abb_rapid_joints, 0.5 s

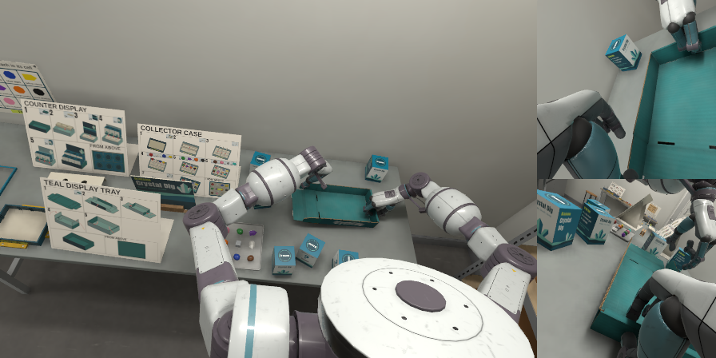R joints 67 48 -79 66 123 -66 -90, 670 -307 24, -6 12 -99, 0 99 12, 0, tips 23 42 132, 28 67 136, 9 56 76. L joints 63 22 -64 85 43 -67 4, 751 -25 110, 6 21 -98, -67 73 11, 36, tips 23 -22 138, 22 -101 151, 8 -54 93. Torso joints 559. Base. Camera -90 224 1269, 58 -4 -81, 6 -99 9
T_ROB_R: MoveAbsJ [66.7,48.3,-78.9,66.2,123.4,-65.7,-90.0], vmax, fine, tool0;
T_ROB_R: g_MoveTo 0.0;
T_ROB_R: Set_thumb [23.3,42.2,132.4];
T_ROB_R: Set_index [28.3,67.0,135.5];
T_ROB_R: Set_middle [9.1,56.5,76.5];
T_ROB_L: MoveAbsJ [62.9,22.2,-63.9,85.3,43.3,-66.7,3.6], vmax, fine, tool0;
T_ROB_L: g_MoveTo 35.8;
T_ROB_L: Set_thumb [23.3,-21.5,138.2];
T_ROB_L: Set_index [21.5,-101.2,150.9];
T_ROB_L: Set_middle [8.4,-54.2,92.9];
Set_torso [558.9];
Set_base [0.0,0.0,0.0];

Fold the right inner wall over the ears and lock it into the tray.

T_ROB_R: MoveAbsJ [66.6,47.7,-79.1,64.8,123.5,-66.2,-90.3], vmax, fine, tool0;
T_ROB_R: Set_thumb [25.5,51.1,129.1];
T_ROB_R: Set_index [29.6,57.9,129.7];
T_ROB_R: Set_middle [9.0,55.4,78.7];
T_ROB_L: MoveAbsJ [69.4,20.1,-66.9,72.5,62.6,-66.8,-36.0], vmax, fine, tool0;
T_ROB_L: g_MoveTo 28.8;
T_ROB_L: Set_thumb [23.5,-26.9,135.5];
T_ROB_L: Set_index [22.8,-93.4,144.7];
T_ROB_L: Set_middle [8.4,-54.2,90.9];
Set_base [-0.1,0.1,0.0];
